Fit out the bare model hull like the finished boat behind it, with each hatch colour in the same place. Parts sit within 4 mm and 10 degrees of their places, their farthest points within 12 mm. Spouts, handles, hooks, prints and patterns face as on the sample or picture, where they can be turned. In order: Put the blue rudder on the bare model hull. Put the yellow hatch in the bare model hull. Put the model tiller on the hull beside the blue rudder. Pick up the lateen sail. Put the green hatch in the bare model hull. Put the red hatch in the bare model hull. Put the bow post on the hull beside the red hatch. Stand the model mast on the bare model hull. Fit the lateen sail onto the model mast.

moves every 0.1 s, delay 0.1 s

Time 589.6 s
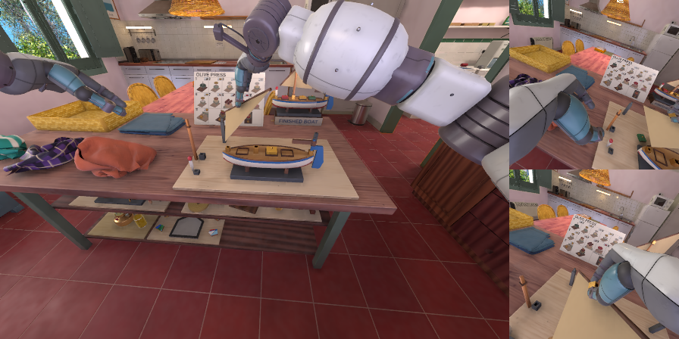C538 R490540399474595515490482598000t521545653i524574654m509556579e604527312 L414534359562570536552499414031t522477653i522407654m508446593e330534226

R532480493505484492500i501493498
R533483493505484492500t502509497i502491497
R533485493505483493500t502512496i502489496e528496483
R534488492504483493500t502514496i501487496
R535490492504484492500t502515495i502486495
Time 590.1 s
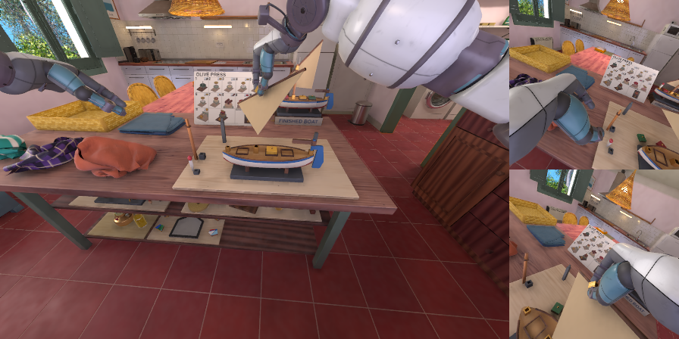C538 R506531396482597519462476589000t521545653i524574654m509556579e616525306 L414534359562570536552499414031t522477653i522407654m508446593e330534226

R535492493505484492500t502517494i502484495
R536494492505484492500
R537496492505484492500e523504483
R537497492505484492500i503484494e522502482
R537499492504484492500
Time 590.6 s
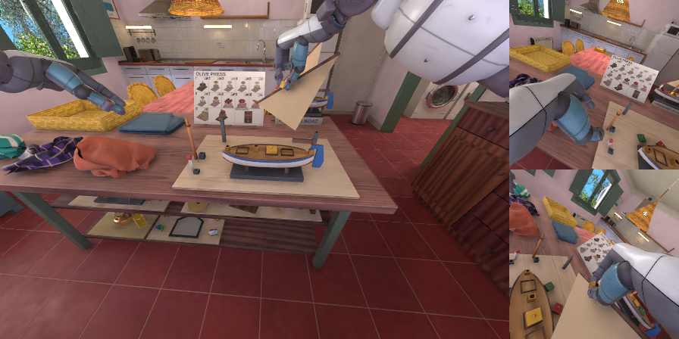C538 R527527391491596525432476569000t521545652i524574654m509556579e632527295 L414534359562570536552499415031t522477653i522407654m508446593e330534226

R538500491504483492500
R539505491504483492500
R540506492505484492500
R541510491505484492500e519508481
R541513490504484492500
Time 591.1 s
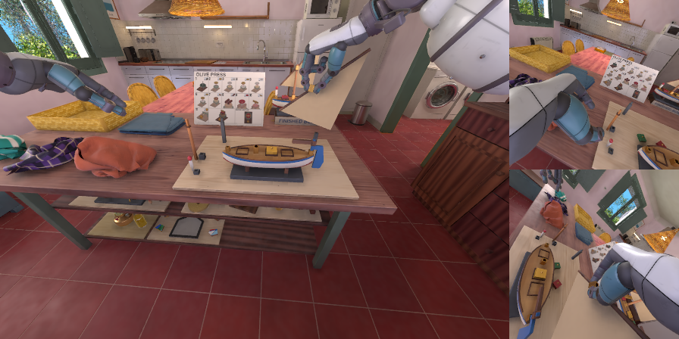C538 R546529388496594533413481545000t521545652i524574654m509556579e640532288 L414534359562570536552499414031t522477653i522407654m508446593e330534226

R541517490504485493500
R538521492504486493500
R533524494503488493500
R526523495502490495500
R519520495502492496500e509507488
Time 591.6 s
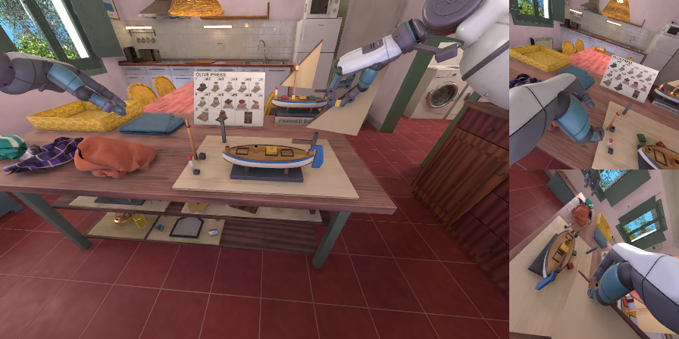C538 R566539384498592540403489520000t521545652i524574654m509556579e649539278 L414534359562570536552499414031t522477653i522407654m508446593e330534226

R513517497502495497500t503513496i502487496
R508513498501497498500t502512497i501489497
R505509499500498498500t502506498i500494498m500500499
hold
hold
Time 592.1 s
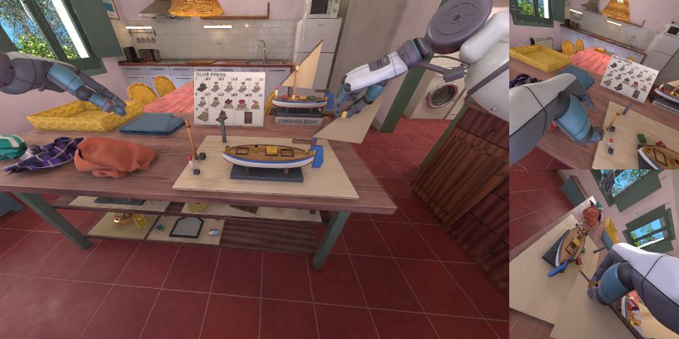C538 R572547383499591542401493512001t522544653i524575654m509556578e652542274 L414534359561570536552499415031t522477653i522407654m508446593e330534226

hold
hold
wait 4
L502499500501501501500
L506499501501503502500
L511498503500506503500
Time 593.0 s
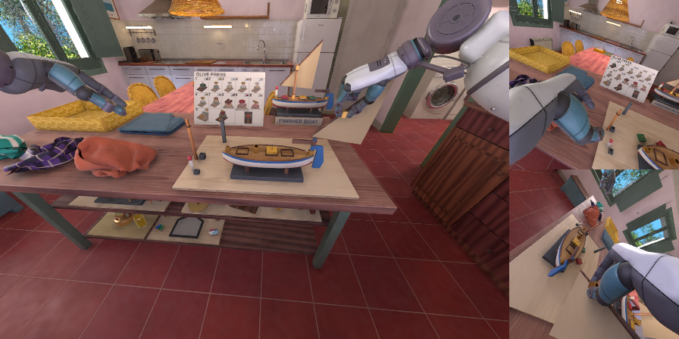C538 R572547383499591542401493512001t522544653i524574654m509556578e652542274 L415534359561570536550500414031t522477653i522407654m508446593e331533227

L515497504500508505500
L518495505501510506500
L520495505501511506500e506468508
L521495506501512506500e508463508
L521493507502512507500e509461507
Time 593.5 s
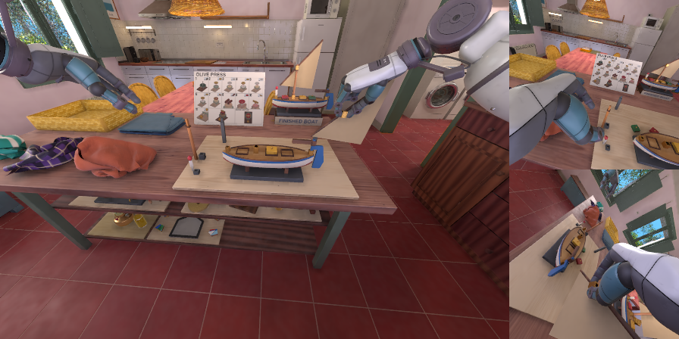C538 R572546383499591542401493512001t522544653i524574654m509556578e652542274 L423532361559576527535505407031t522477653i522407654m508446593e332521230

L521492507503512507500e512460509
L519491508504512507500e514459508
Rt500507498i501494499m500500501 L518491508504511507500e516459507
L516490509505510507500e517461506
L514489509505509506500e517464505
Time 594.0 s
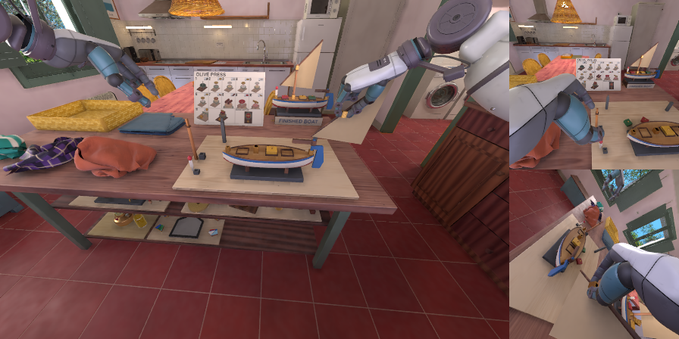C538 R572546383499591542401493512001t522544653i524575654m509556578e652542274 L433528365553582519513514402031t522477653i522407654m508446593e339498235

L511490509505507506500e517467504
L508491509505506505500e516471504
L507492508504505504500e514475503
L505493506503503503500e512480502
L503495504503502502500e509487501
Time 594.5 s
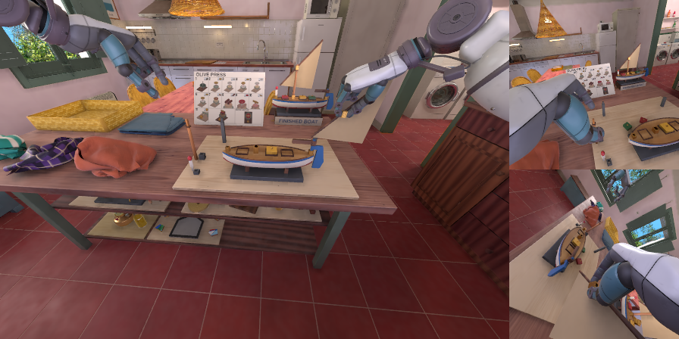C538 R572547383499591542401493512001t522544653i524575655m509556579e652542274 L438523370547586520499523403031t522477653i522407654m508446593e349480238

L502497503e505493500
L500499501501501501500e502497500
L500500500
L500500500500500500500
L500500500
hold
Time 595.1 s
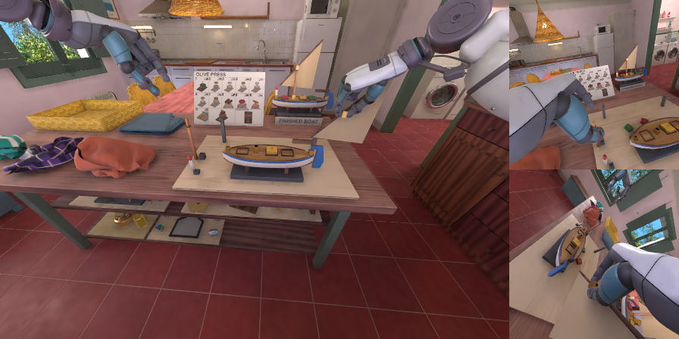C538 R572546383499591542401493512001t522544653i524575655m509556579e652542274 L439523371546586521497525403031t522477653i522407654m508446593e351477238

L500500500e502497499
L502501499e507489498
L503500499500501500500e513480496
Le517474495
L499499500e516476494
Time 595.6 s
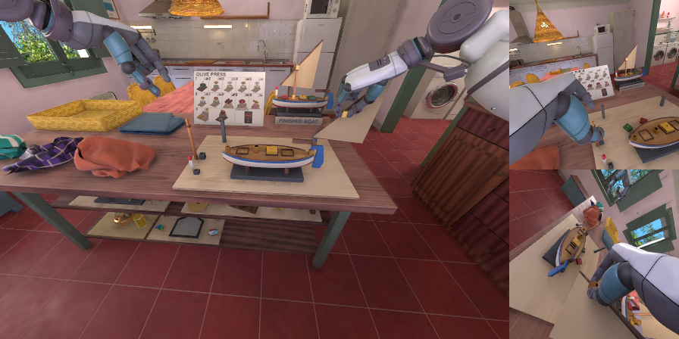C538 R572546383499591542401493512001t522544653i524575655m509556579e652542274 L440523371546586520496525403031t522477653i522407654m508446593e354473237

L498499501e512483496
L498500501500499500500e506492498
hold
hold
hold
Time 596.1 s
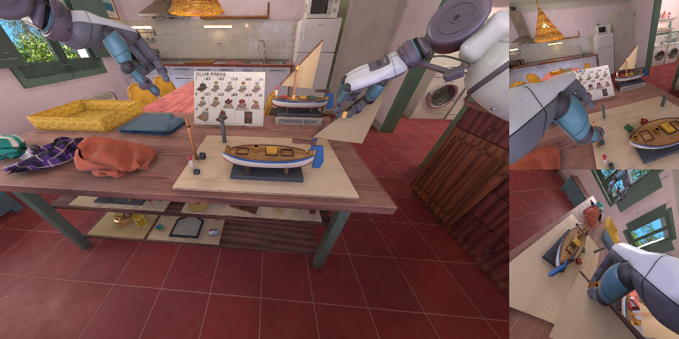C538 R572546383499591542401493512001t522544653i524575655m509556579e652542274 L439523371546586521497525403031t522477653i522407654m508446593e359466235

hold
L499500500
L497499499
L495498498
L492498497501499501500
L489497496
L486496494500498500500
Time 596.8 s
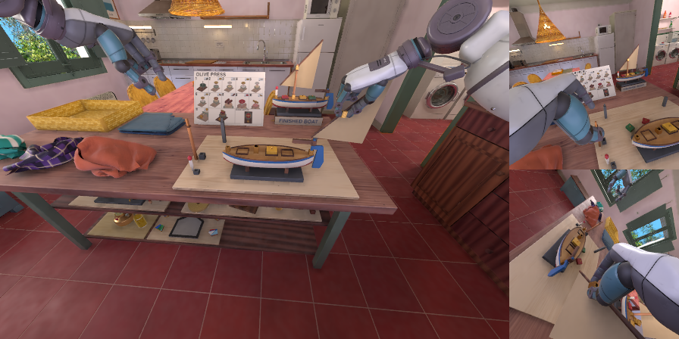C538 R572546383499591542401493512001t522544653i524575655m509556579e652542274 L436522370545587522498525403031t522477653i522407654m508446593e358467233

L483496494500498500500
L482496493500498501500
L480496492500498501500
L479495490501497500500
Rt499507498i501493498 L477496489501497500500
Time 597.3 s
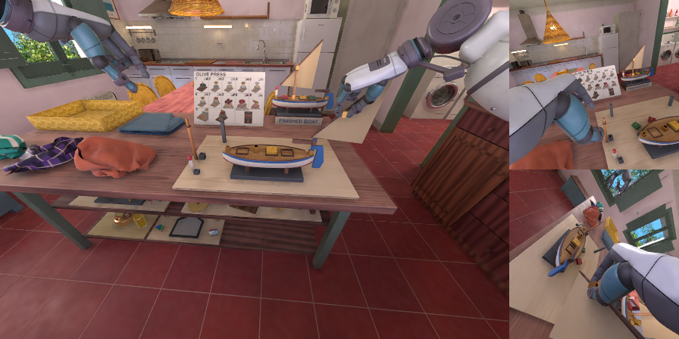C538 R572546383499591542401493512001t522544653i524575655m509556579e652542274 L427520366544587524501526403031t522477653i522407654m508446593e353470226

L477496488
L476498488500498500500
L476499488500497500500
L477499487500497500500
L478500486
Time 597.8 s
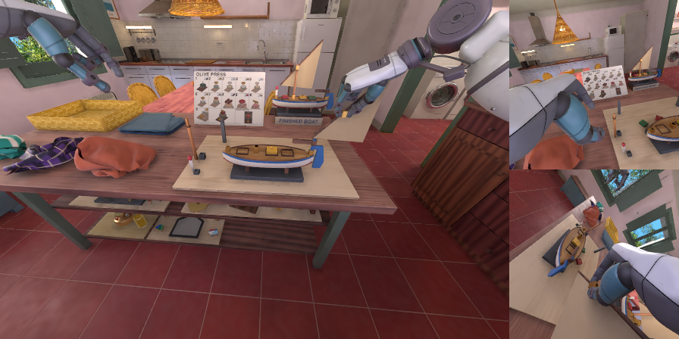C538 R572546383499591542401493512001t521544653i524575655m509556579e652542274 L414518360543586527506527404031t522477653i522407654m508446593e347478216

L479502486499498500500
L480503487e489520484
L483504487499499499500e488524486
L485505488e488525488
L487505488e489525489
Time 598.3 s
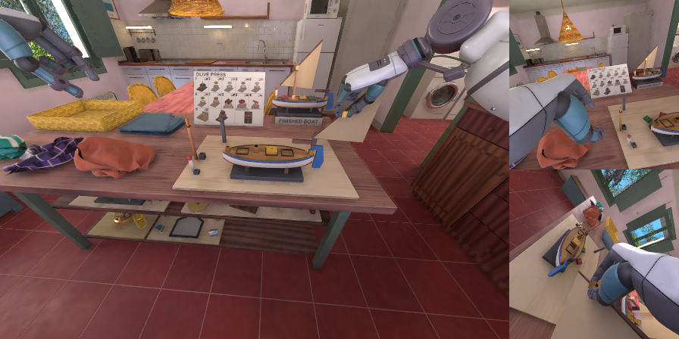C538 R572546383499591542401493512001t521544653i524575655m509556579e652542274 L404519353544585528509527404031t522477653i522407654m508446593e341489206

L489506489e490525491
L491507490499500499500e491525493
L494507491e491525495
Rt501507498 L496508491499501500500e492524497
L498507492499502500500e493523500
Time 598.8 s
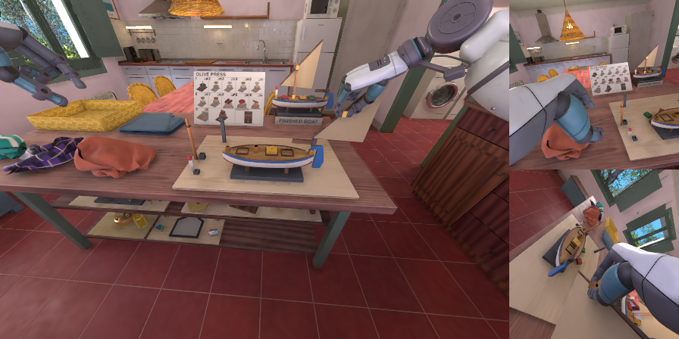C538 R572546383499591542401493512001t521544653i524575655m509556579e652542274 L399522347545585528509526404031t522477653i522407654m508446593e336502202

L500507494499502500500e493524502
L501507495499502500500e494523503
L503507496499503500500e494522504
L504506496e495520505
L505505497500503500500e496518506
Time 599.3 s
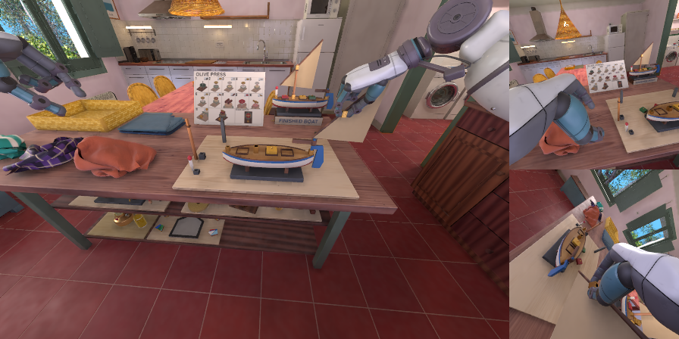C538 R572546383499591542401493512001t521544653i524575655m509556579e652542274 L400526344546585525505525403031t522477653i522407654m508446593e332514202

L506504497500503501500e497516507
L506504498499503501500e497515508
L506503498e498513508
L506503499500502500500e498512506
L505502499500502501500e498510505
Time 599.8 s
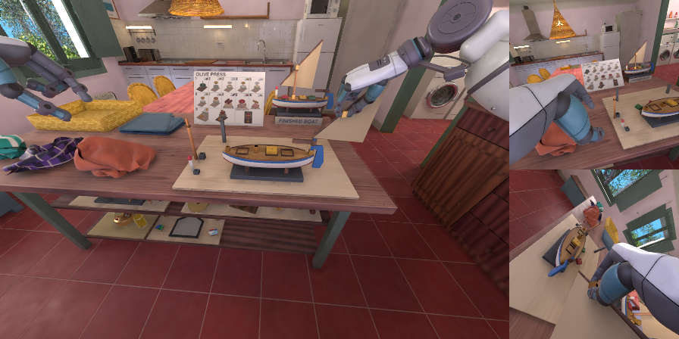C538 R572546383499591542401493512001t521544653i524575655m509556579e652542274 L403528342547586522501525403031t522477653i522407654m508446593e330524206

L505501499500502501500e499508507
L505502499e499507505
L504502500500501500500
L502500500500501500500
hold
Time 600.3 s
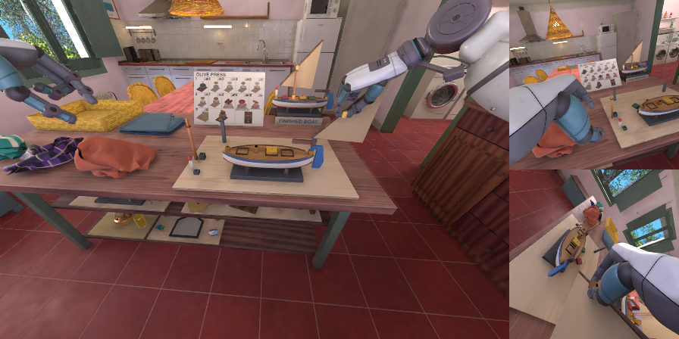C538 R572547383499591542401493512001t521544653i524575655m509556579e652542274 L405529342546586521498525403031t522477653i522407654m508446593e330527208

hold
L501501500500501501500t500501500i500499500
L506504503t500504500i500495500
L512507508501502502500t500508500i500492500
L519512513502505503500i499493500
